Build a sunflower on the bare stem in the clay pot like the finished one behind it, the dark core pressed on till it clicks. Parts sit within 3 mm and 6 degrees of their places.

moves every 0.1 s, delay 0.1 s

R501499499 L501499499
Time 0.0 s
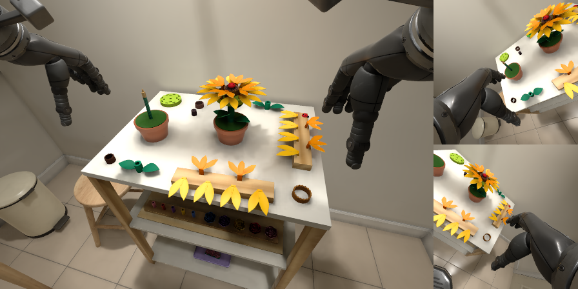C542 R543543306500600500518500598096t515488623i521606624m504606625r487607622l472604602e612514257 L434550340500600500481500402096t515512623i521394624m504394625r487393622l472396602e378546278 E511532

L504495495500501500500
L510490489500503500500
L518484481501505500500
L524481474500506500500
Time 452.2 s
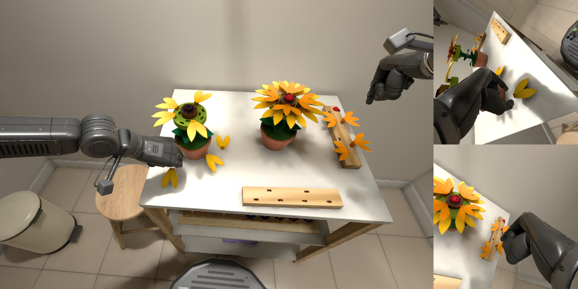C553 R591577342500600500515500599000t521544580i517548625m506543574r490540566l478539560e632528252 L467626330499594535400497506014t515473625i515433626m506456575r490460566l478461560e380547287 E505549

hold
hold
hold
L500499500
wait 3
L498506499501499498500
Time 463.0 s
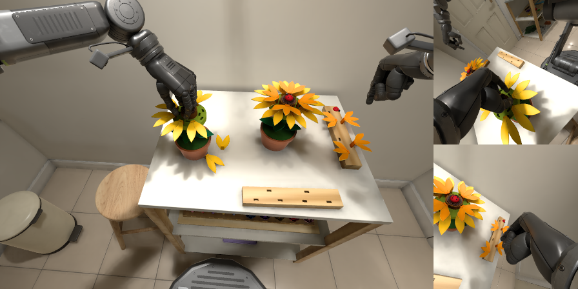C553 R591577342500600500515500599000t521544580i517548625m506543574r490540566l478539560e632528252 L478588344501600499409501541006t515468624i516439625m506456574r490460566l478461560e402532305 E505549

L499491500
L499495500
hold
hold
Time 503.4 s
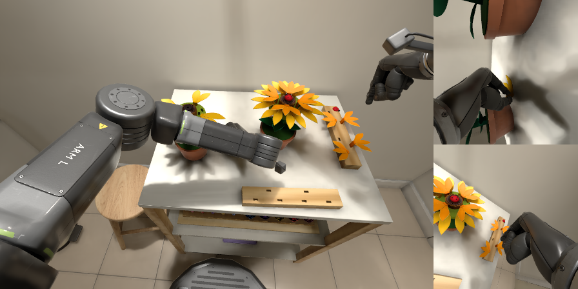C553 R590577342500600500515500599000t521544580i517548625m506543574r490540566l478539560e631527252 L506634352435574516476500403000t515465625i517448626m506457571r490459563l478461557e458565317 E505549

L501495496500499499500
L503495491500498499500
L506495484500497498500e504508498
L509496477500496498500t502495498i500499499m500500499e505516496
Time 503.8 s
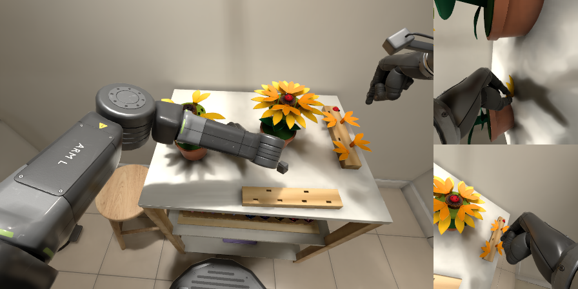C553 R590577342500600500515500599000t521544580i517548625m506543574r490540566l478539560e631527252 L507633350435575515478500403000t514464625i517449625m506457571r490459563l478461557e459565317 E505549

L512498471499494497500e508525493
L513498467499493497500e510530489
L513499467500492497500e512527489
L511501470500493497500e516509493
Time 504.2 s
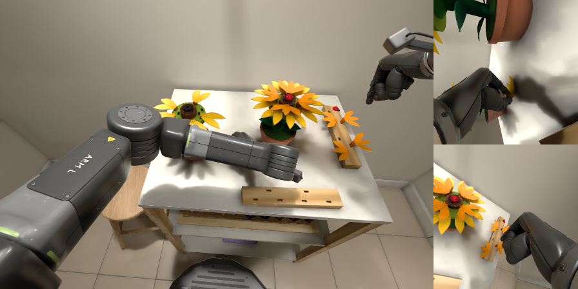C553 R590577342500600500515500599000t521544580i517548625m506543574r490540566l478539560e631527252 L512632338438578509486500401000t515464624i517449625m506457570r490459563l478461557e461574315 E505549

L509502477500495498500e516496498
L506502483500496498500e514490499
L504503489e509495499
L502501494t501496499
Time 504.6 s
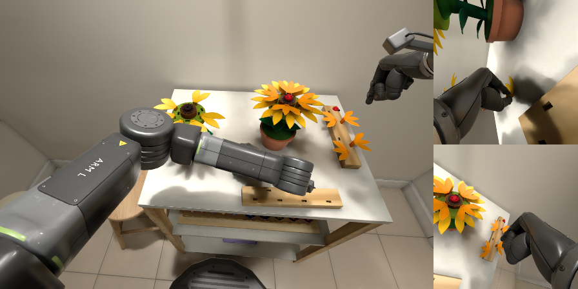C553 R590577342500600500515500599000t521544580i517548625m506543574r490540566l478539560e631527252 L516633329440580505493501400000t515464624i517449625m506457570r490459563l478461557e466575313 E505549

L500501497t500499500
Lt500501500
Lt500501500i500498501
Lt500501500i499497501
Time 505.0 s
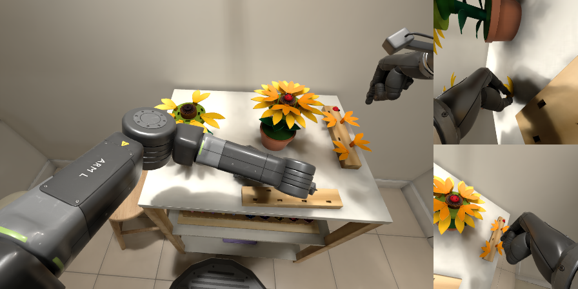C553 R590577342500600500515500599000t521544580i517548625m506543574r490540566l478539560e631527252 L516634328440580504493500400000t515467625i517450625m506457570r490459563l478461557e467575313 E505549

Lt500501499i499495501
L499499499500499500500t500505500i499492501m500500501r500500501l500500501
Lt500509500i498483501m500500502r500500502l500500502
Lt500506500i498487500m500500503
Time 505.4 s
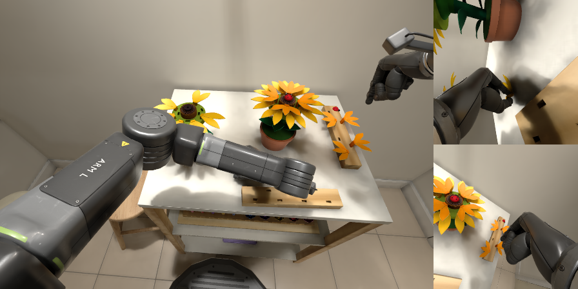C553 R590577342500600500515500599000t521544580i517548625m506543574r490540566l478539560e631527252 L516634328440580504494500400003t515470625i516446626m506457570r490460563l478461557e468575313 E505549

Lt500501500m500500503r500500502
Lt500497500i500499499l501500501
Li500500499m500500501
L499498500t500499500i500499500r500500501
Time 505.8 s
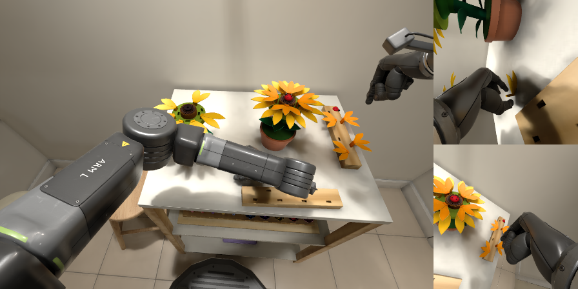C553 R590577342500600500515500599000t521544580i517548625m506543574r490540566l478539560e631527252 L516634328440580504494500400011t515472625i515435626m506456574r490460565l479461559e468575313 E505549

L499495500i500499500
L499492499t500502500i500498500e501490503
L499488499i500498500e502485504
L499485499e502483504
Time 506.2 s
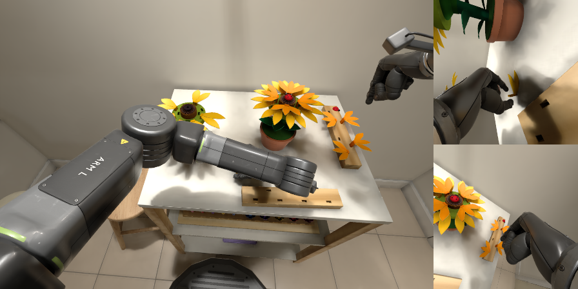C553 R590577342500600500515500599000t521544580i517548625m506543574r490540566l478539560e631527252 L516632328440580504494500400012t515472625i515435625m506456574r490460566l479461559e468573313 E505549

L499484499e502483503
L499485499e502484503
L499490499e502490502
hold
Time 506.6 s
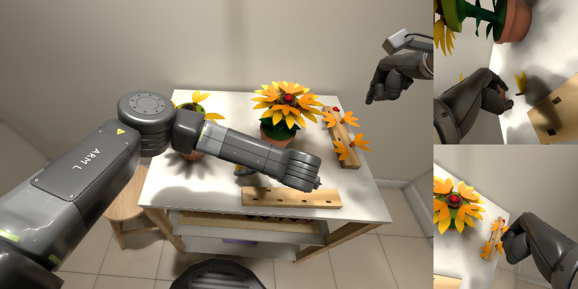C553 R590577342500600500515500599000t521544580i517548625m506543574r490540566l478539560e631527252 L516626328440580504494500400013t515473625i515434626m506456574r490460566l479461559e468567315 E505549

hold
hold
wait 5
L500498498500508500500t500499500i499501500e497503500
L500497496501515501500e492504501
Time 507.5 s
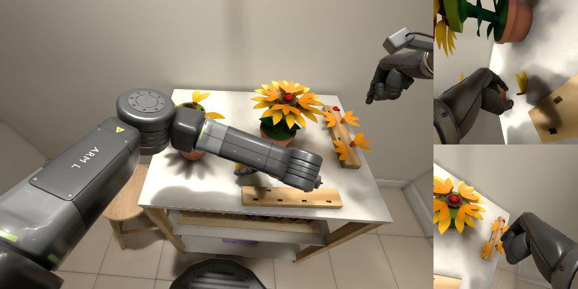C553 R590577342500600500515500599000t521544580i517548625m506543574r490540566l478539560e631527252 L516626328440580504494500400013t515473625i515434626m506456574r490460566l479461559e468566315 E505549

L500497495502519502500i500501500e489505502
L500497495502519502500e488506502
L501497496501519502500e487507502
L501497496501519501500e487506501
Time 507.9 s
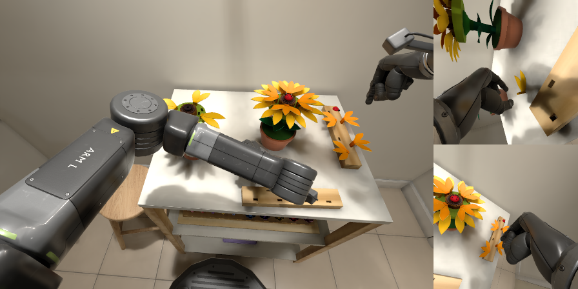C553 R590577342500600500515500599000t521544580i517548625m506543574r490540566l478539560e631527252 L517625328441578519471502404012t515472625i515434626m506456574r490460566l479461559e464568316 E505549

L500498496502519501500e486501502
L500498496502520501500e486493504
L500498496502519501500
L500499496501519501500
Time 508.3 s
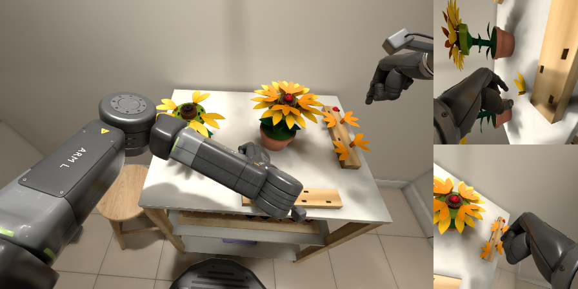C553 R590577342500600500515500599000t521544580i517548625m506543574r490540566l478539560e631527252 L518624327447576536446503416012t515472625i515434626m506456574r490460566l479461559e458568317 E505549

L500499496501519500500
L500499496501519500500
L499500496502519500500
L499500497502519501500e485487503
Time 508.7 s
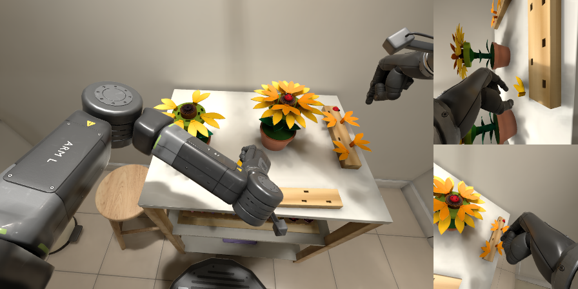C553 R590577342500600500515500599000t521544580i517548625m506543574r490540566l478539560e631527252 L519624326458575551426503433012t515472625i515434626m506456574r490460566l479461559e452564318 E505549

L498501497501519501500
L498501498501519500500e477494501
L496501498501520500500e470502499
L496501498501519500500
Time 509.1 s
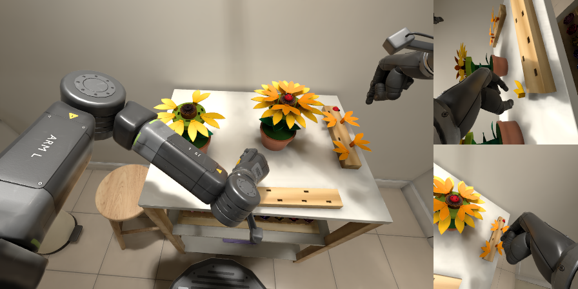C553 R590577342500600500515500599000t521544580i517548625m506543574r490540566l478539560e631527252 L519625326473573562410504456012t515472625i515434626m506456574r490460566l479461559e444560319 E505549

L496501499501519500500
L496501499502519500500
L496501499501519500500
L495502499501519500500
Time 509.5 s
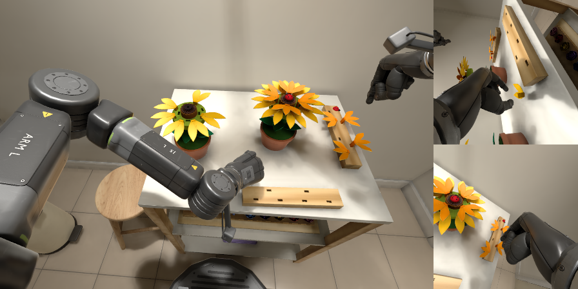C553 R591577342500600500515500599000t521544580i517548625m506543574r490540566l478539560e632527252 L519625326490572569402504482012t515472625i515434626m506456574r490460566l479461559e433558319 E505549

L495501500501520500500e476485496
L495502500500520500500
L495501501500519500500
L495502501500518500500
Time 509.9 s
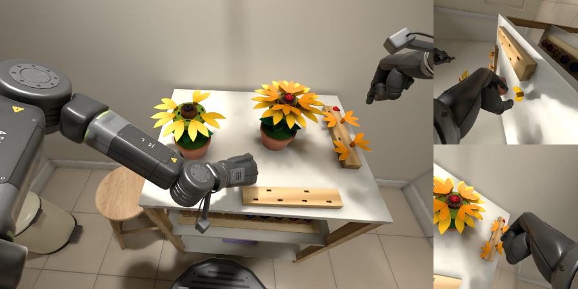C553 R591577342500600500515500599000t521544580i517548625m506543574r490540566l478539560e632527252 L518626326509571570401504510012t515472625i515434626m506456574r490460566l479461559e424553317 E505549

L495501501501516500500
L496500500500515500500
L497500500500514500500
L497500500500513499500
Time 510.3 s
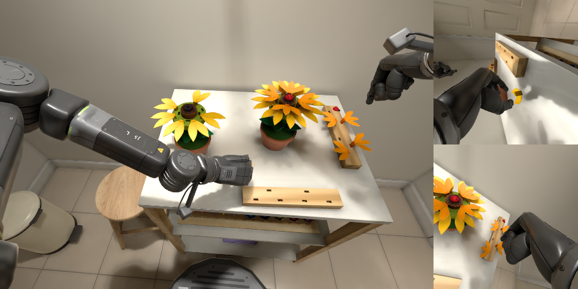C553 R591577342500600500515500599000t521544580i517548625m506543574r490540566l478539560e632527252 L517627326525571566405503533012t515472625i515434626m506456574r490460566l479461559e417551315 E505549

L498500500500508499500
hold
L499499499500501500500
hold
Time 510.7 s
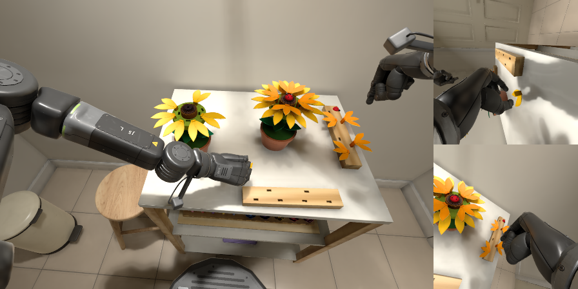C553 R591577342500600500515500599000t521544580i517548625m506543574r490540566l478539560e632527252 L517627326533571563410504544012t515472625i515434626m506456574r490460566l479461559e414550314 E505549

hold
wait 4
L500504499500501500500
L500510499500502500500
L500512499500502500500
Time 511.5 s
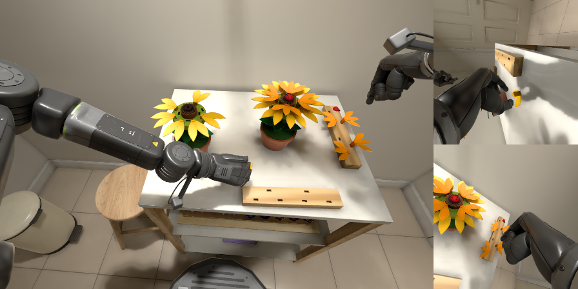C553 R591577342500600500515500599000t521544580i517548625m506543574r490540566l478539560e632527252 L517629326534571562411503545012t515472625i515434626m506456574r490460566l479461559e414551314 E505549

L499511499
L499508500
L499506500
L499502499
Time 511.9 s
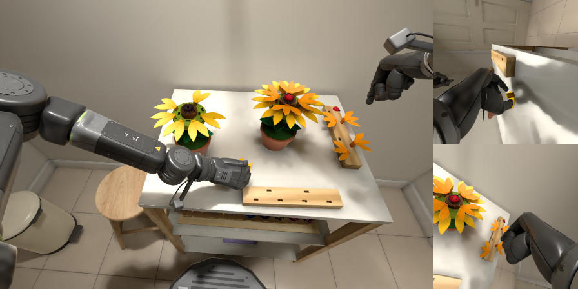C553 R591577342500600500515500599000t521544580i517548625m506543574r490540566l478539560e632527252 L517633326535571562411503546012t515472625i515434626m506456574r490460566l479461559e415555314 E505549

hold
hold
Lt500496500i500504500
Lt500494500i500506500
Li500506500
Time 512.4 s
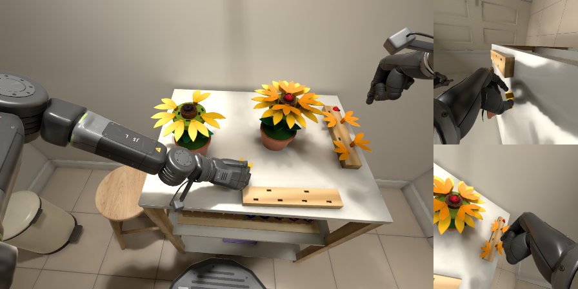C553 R591577342500600500515500599000t521544580i517548625m506543574r490540566l478539560e632527252 L517634326535571562411503546011t515472625i515435626m506456574r490460566l479461559e415556314 E505549

Lt500495500i501506500
Lt500498499i500503499
Lt500495498i501506498m500500498r500500498l500500499
Lm500500497r500500497l500500498
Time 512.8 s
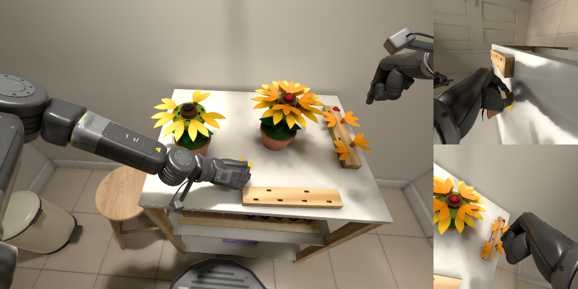C553 R591577342500600500515500599000t521544580i517548625m506543574r490540566l478539560e632527252 L517634326535571561411503546002t515466625i516441626m506456574r490460566l479461559e414556314 E505549

Lm500500497l500500497
Lm500500497r500500497
Lm500500497l500499498
Lt501496499r500499498
hold
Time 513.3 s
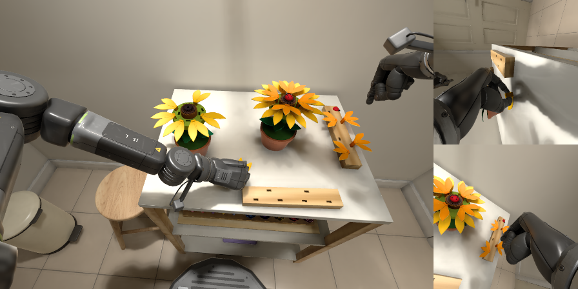C553 R591577342500600500515500599000t521544580i517548625m506543574r490540566l478539560e632527252 L517634326535571562411503546001t515466624i516443625m506456570r490460562l479461556e414556314 E505549

hold
L499498500
L499495500
L500491499
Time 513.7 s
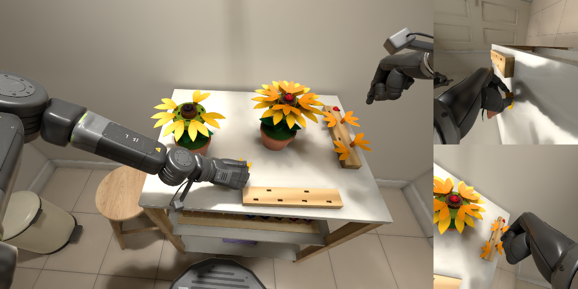C553 R591577342500600500515500599000t521544580i517548625m506543574r490540566l478539560e632527252 L517634326535571561411503546001t515466624i516443625m506456569r490459561l479460555e414556314 E505549

L502489498500499500500
L502490498497494501500e509485504
L500492498493488502500e515480506
L500492497491484503500e517481506
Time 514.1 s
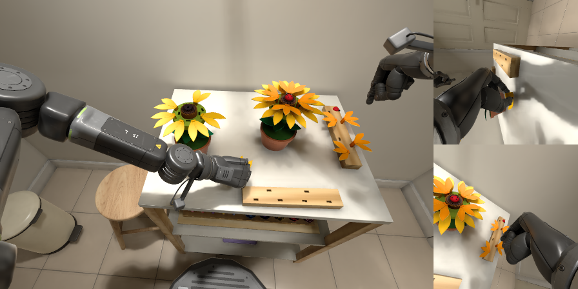C553 R591577342500600500515500599000t521544580i517548625m506543574r490540566l478539560e632527252 L518631326532572561410504543001t515465624i516443625m506456569r490459561l479460555e416552314 E505549

L500493496491483503500e516485505
L500492496491483502500e514487504
L500492496491483501500
L501492498491483501500
